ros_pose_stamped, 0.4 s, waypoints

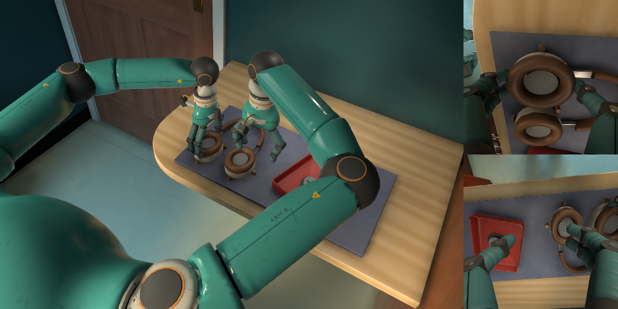R 555 -163 144, -1 0 -100, 12 99 0, 72, tips 0 -45 145, 12 44 146, -12 44 147. L 597 5 56, 1 -1 -100, 100 -9 1, 87, tips 0 54 146, 12 -50 147, -12 -50 147. Base. Camera -68 -395 816, 62 30 -72, 46 -89 2
right_pose: {position: {x: 0.5550, y: -0.1630, z: 0.1441}, orientation: {x: -0.062, y: -0.998, z: -0.002, w: 0.003}}
right_gripper: {position: 0.0716}
right_thumb: {thumb_x: 0.0000, thumb_y: -0.0449, thumb_z: 0.1454}
right_index: {index_x: 0.0115, index_y: 0.0436, index_z: 0.1463}
right_middle: {middle_x: -0.0115, middle_y: 0.0441, middle_z: 0.1470}
left_pose: {position: {x: 0.5973, y: 0.0047, z: 0.0558}, orientation: {x: 0.740, y: 0.673, z: 0.001, w: 0.005}}
left_gripper: {position: 0.0872}
left_thumb: {thumb_x: 0.0000, thumb_y: 0.0540, thumb_z: 0.1455}
left_index: {index_x: 0.0115, index_y: -0.0502, index_z: 0.1466}
left_middle: {middle_x: -0.0115, middle_y: -0.0504, middle_z: 0.1465}
base: {forward: 0.0000, left: 0.0000, turn_left: 0.000}

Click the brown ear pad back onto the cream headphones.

right_pose: {position: {x: 0.5549, y: -0.1629, z: 0.1440}, orientation: {x: -0.062, y: -0.998, z: -0.002, w: 0.003}}
right_gripper: {position: 0.0719}
right_thumb: {thumb_x: 0.0000, thumb_y: -0.0451, thumb_z: 0.1454}
right_index: {index_x: 0.0115, index_y: 0.0434, index_z: 0.1462}
right_middle: {middle_x: -0.0115, middle_y: 0.0446, middle_z: 0.1470}
left_pose: {position: {x: 0.5973, y: 0.0045, z: 0.0405}, orientation: {x: 0.740, y: 0.673, z: 0.001, w: 0.005}}
left_gripper: {position: 0.0723}
left_thumb: {thumb_x: 0.0000, thumb_y: 0.0160, thumb_z: 0.1405}
left_index: {index_x: 0.0115, index_y: -0.0205, index_z: 0.1435}
left_middle: {middle_x: -0.0115, middle_y: -0.0216, middle_z: 0.1435}
